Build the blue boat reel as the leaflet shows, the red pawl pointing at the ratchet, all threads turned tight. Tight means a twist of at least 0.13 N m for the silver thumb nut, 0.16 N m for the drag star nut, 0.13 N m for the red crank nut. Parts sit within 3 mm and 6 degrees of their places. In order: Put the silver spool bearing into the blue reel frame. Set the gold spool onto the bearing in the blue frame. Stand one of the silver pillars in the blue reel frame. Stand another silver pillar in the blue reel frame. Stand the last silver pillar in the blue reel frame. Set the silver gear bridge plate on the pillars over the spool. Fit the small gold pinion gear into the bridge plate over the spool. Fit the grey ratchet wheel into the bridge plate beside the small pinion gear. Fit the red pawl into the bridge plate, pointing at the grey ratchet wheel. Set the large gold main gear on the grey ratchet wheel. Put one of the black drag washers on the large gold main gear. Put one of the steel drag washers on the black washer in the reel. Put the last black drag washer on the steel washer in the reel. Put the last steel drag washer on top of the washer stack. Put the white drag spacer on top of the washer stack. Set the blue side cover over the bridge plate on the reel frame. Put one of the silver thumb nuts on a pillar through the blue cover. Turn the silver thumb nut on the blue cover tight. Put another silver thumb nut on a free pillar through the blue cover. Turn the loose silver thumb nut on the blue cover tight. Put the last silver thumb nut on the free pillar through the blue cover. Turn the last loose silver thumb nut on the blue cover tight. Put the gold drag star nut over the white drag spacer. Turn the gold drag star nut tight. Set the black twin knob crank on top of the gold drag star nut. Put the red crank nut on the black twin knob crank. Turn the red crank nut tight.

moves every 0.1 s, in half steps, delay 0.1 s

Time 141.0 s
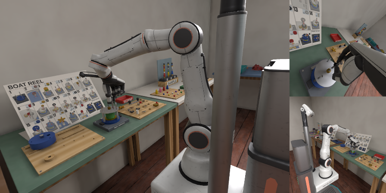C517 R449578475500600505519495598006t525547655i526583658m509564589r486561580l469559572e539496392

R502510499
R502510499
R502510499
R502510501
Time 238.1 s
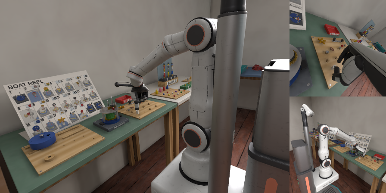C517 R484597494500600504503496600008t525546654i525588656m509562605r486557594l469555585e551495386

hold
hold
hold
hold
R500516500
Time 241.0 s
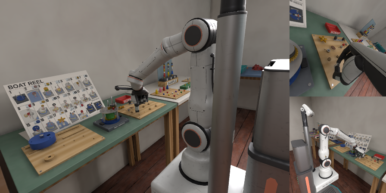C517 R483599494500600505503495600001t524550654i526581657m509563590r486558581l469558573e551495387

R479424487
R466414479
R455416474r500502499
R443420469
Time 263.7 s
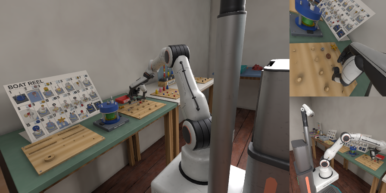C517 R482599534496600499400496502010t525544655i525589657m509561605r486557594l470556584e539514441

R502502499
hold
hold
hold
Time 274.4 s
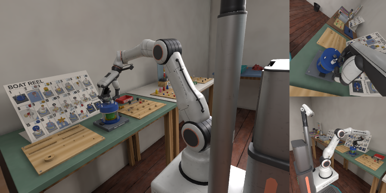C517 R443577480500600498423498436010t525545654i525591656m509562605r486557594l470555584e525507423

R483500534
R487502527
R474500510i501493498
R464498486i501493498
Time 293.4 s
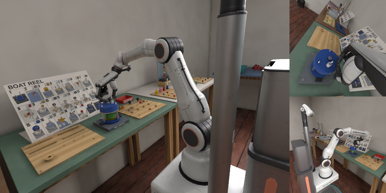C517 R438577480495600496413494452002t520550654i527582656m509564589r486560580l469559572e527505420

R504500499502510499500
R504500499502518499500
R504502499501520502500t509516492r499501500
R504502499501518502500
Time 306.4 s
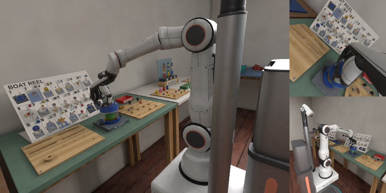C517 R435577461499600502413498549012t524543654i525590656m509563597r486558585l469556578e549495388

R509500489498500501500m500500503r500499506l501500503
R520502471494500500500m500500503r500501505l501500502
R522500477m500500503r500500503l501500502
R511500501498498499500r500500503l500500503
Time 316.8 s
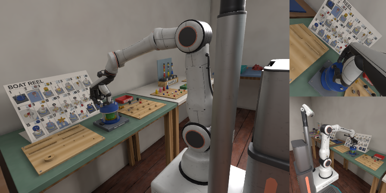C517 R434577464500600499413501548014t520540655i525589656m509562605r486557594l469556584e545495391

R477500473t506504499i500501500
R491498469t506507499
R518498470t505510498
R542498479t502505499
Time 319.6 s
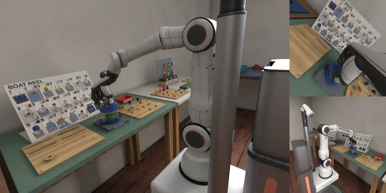C517 R438577460500600499413501549013t525544655i524594658m509562605r486557594l469556584e550495387

R516500506i501492498
R526500511i501492497
R513500523i501490496
R490500530
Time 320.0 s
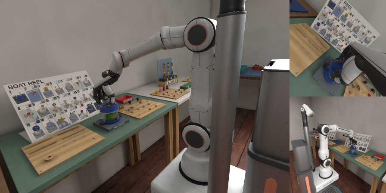C517 R440577462500600499413501549011t525544655i525589657m509562605r486557594l469556584e550495387

R468500524
R459500510i499502501
R472498490i499504502
R492498473i499504501
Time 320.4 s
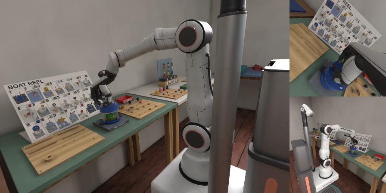C517 R434577465501600499413501549012t521541655i525587656m509562605r486557594l469556584e545495392

R489498470
R477498473t505504499
R487500472t506507498i500501500
R512500469t505510497
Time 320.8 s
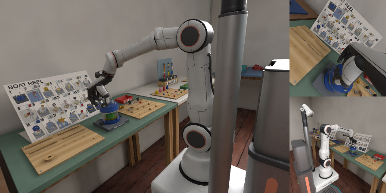C517 R431578459500600499413501549014t525541656i525589656m509562605r486557594l469556584e546495390

R537498476t502507497
R547498490t499500500
R535500510t498498501
R514500525t498497501
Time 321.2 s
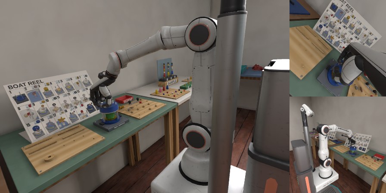C517 R437577456499600499413500548011t525545654i525593657m509562605r486557594l469556584e552495386

R508502527i499496499
R510502518i499495499
Ri500494499
Ri500493498
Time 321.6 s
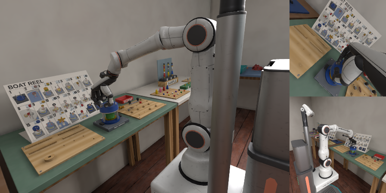C517 R438577459500600499412501548013t524543654i524594658m509562605r486557594l469556584e550495387

R505500503i501492498
R498500507
R489500512501500502500i501491497
R492498509502488506500
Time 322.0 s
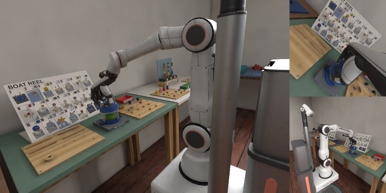C517 R436578460500600499413500548010t524543654i525588656m509562605r486557594l469556584e549495388

R499498504505476509500
R502498501505470509500i500499499
R502500499501470504500i499500500
R501498502498470501500i499501500
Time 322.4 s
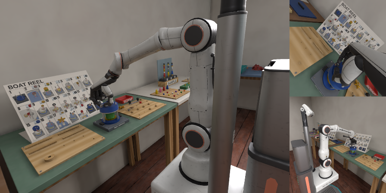C517 R436577461495600501405495529009t524544654i525586655m509562605r486557594l469556584e548495389

R501498502498468501500
R500498500499468502500i499502500
R500498500499470502500i499503501
R500500500500470500500
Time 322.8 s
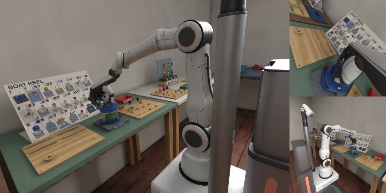C517 R435577461494600500400494506010t524544654i525588656m509562605r486557594l469556584e544495393

R501502502500472500500
R501500502498480501500
hold
hold
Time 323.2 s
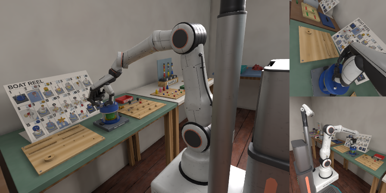C517 R435577461494600499401494491011t524544654i525589656m509562605r486557594l469556584e541496397

hold
R503500497t500506500i501495500
R503500497500504500500
R503500497500516500500i501495500
R504498499500528500500t500498500i500499500
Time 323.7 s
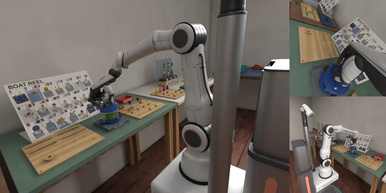C517 R435578461494600498400494497004t524548654i526586657m509562605r486557594l469556584e542495396

R504498499500534500500t501503498i501494497m500500498r500500498l501500499
R504500499502536499500t502510495i502488494m500500495r500500496l501501496
R504500499502538499500t502516493i503483491r500500496
R504498499502536499500m500500495r500500496l501501496
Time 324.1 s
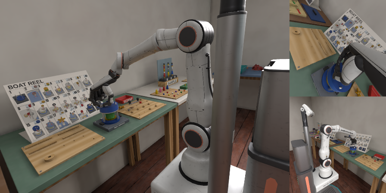C517 R435578461495600500403495524002t524550653i526584656m509562601r486557590l470556581e547495390

R504498499502536499500t503515494i503484492m500500496r500500496l501501497
R504498499501536502500m500500496r500500496l501501497
R504498499501536502500m500500496r500501496l500501497
R504498499502534499500t504515493m500500496r500501496l500501497
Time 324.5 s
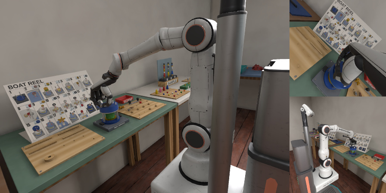C517 R435578461495600501413495549001t523551653i527583656m509562595r486557586l470558577e550495387

R504498499502522499500m500500496r499501496l500501497
Rm500501496r499501496l500501497
hold
Rm500502498r500502498
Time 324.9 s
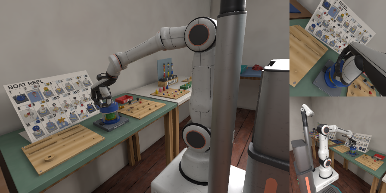C517 R436578461496600502418495557001t523551653i527583656m509563590r486558581l469559573e551495386

R504498501500502500500
R504498501500516500500
R504498499500530500500t505515493r499502499
R504498499500534500500
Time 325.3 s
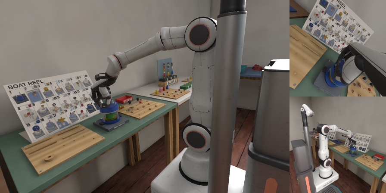C517 R436578461496600502425495566002t523551653i527583656m509564589r486560580l469559573e552495386

R504498499500534500500
R504498501500522500500
hold
hold
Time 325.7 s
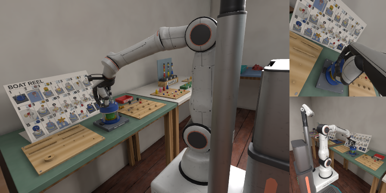C517 R436578461496600503436495577002t523551653i527583656m509564589r485561580l469559573e551495386

R504498499500516500500
R504498499500530500500
R504498499499536498500
R504498499499534498500
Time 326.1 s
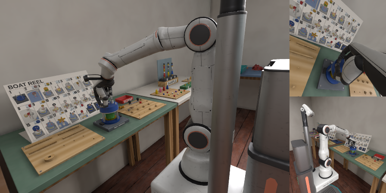C517 R436578461497600503451496587002t523551654i527583656m509564589r485561580l469559573e549495387

R504498499500522500500
hold
Rt506515493
hold
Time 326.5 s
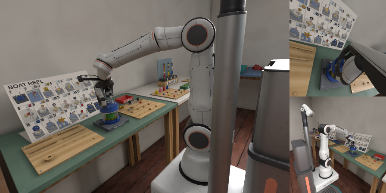C517 R436578461497600504460495591002t523551654i527583656m509564589r485561580l469559573e548495388

R504498501500502500500
R504498501500516500500
R504498499500530500500
R502498499500536500500
R502498499500534500500
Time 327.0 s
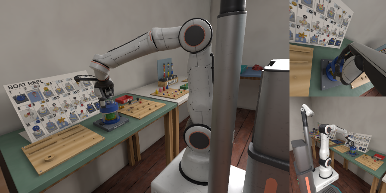C517 R436578461498600504477495597002t523550654i527583656m509564589r485561580l469559573e544495389

R502498499499522498500t507516492i501485492
hold
hold
Rt506512494i502489495
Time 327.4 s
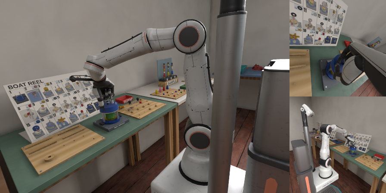C517 R436578460499600504486496599002t523550654i526583656m509564589r485561580l469559573e542495390

Rt502504498i501496498
Rt499499500i500501500
R504498499t500499500
Rt500498500i500502500
Rt501498500i500502500
R502498499t500495500i499504499
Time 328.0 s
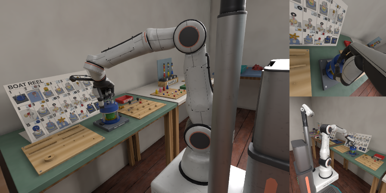C517 R436578460499600504486496599006t522548654i526586656m509564589r485561580l469559573e542495390

Rt500497500
Rt500498500i500502500m500499502r500499502l500499502
Rt501499501m500499508r501500505l500498505
Rt502499501i500500501m500497511r501498505l500498504
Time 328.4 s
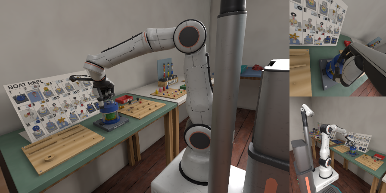C517 R436578460499600504486496599011t523544654i525589656m509563593r486560582l469558575e542495390

Rm500499510r501497509l501498507
Rm500500507r500498507
Rm500500503r499499507l501499506
R502496499m500500503r499500503l501500502
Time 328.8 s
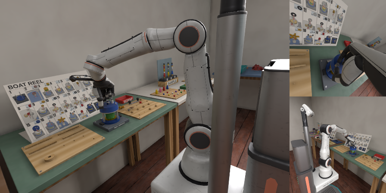C517 R436578460499600504486496599011t524544655i525589657m509562603r486558591l469556582e542495390

R502484499r500500502l501500502
R502468501t500501500r500500501
R507454508500504500500
R514444519500512500500
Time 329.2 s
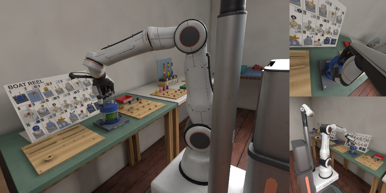C517 R437572461499600504487495599010t524544655i525589657m509562605r486557594l470556584e542495390

R526446536500522500500
R535454554500532500500
R547468572498544501500
R554482582499550498500
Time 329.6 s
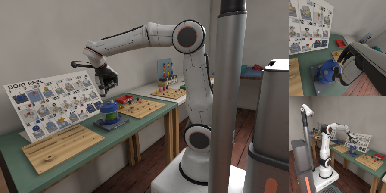C517 R444562472499600504511496599010t524544655i525589657m509562605r486557594l470556584e539496392

R555500586499552498500
R555514586499554498500
R555530586499552498500
R553542584499550498500
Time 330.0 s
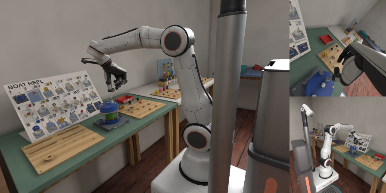C517 R455564490501600502548498588010t524544655i525589657m509562605r486557594l470556584e530498400

R550554575501546498500
R545564566501542498500
R538578555501536498500
R530586543502526499500
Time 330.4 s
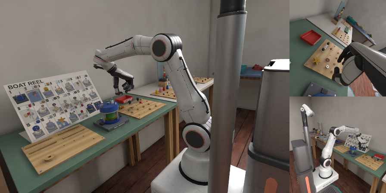C517 R464578504502600501573498569010t524544655i525589657m509562605r486557594l470556584e522503411

R518592526502516499500
R510590512500508500500
R505572503
R502548499
